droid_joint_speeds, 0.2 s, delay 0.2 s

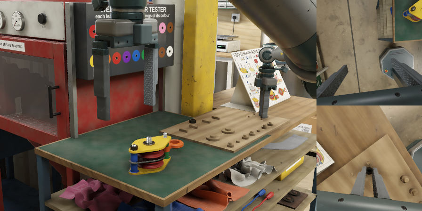R joints 75 80 -85 94 -93 80 -28, 506 -607 25, 0 0 -100, -67 75 0, 18. L joints -10 116 23 126 117 -84 42, 408 417 283, 0 0 -100, 0 -100 0, 128. Torso joints 738. Base. Camera -68 985 474, 56 -79 -25, -81 -58 2

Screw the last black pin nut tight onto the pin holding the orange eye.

[0.13, 0.04, 0.09, 0.06, 0.04, 0.22, 0.01, 0.93, 0.00, 0.00, 0.00, 0.00, 0.00, 0.00, 0.00, 0.00, 0.000, 0.000, 0.000, 0.00]
